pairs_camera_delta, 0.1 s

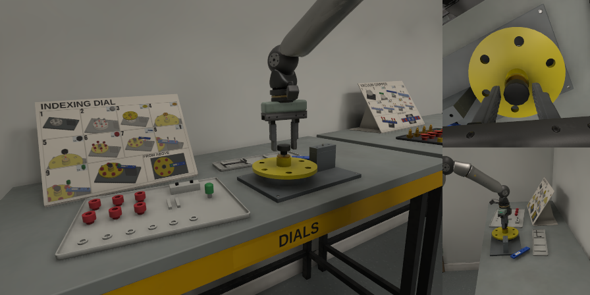R 172 -5 676, 7 97 21, -99 8 -8, 45. Camera 260, -6 -97 -22

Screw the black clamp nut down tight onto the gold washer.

position x=+0 y=+0 z=+0 rotation rx=+0.0 ry=-0.3 rz=-0.1
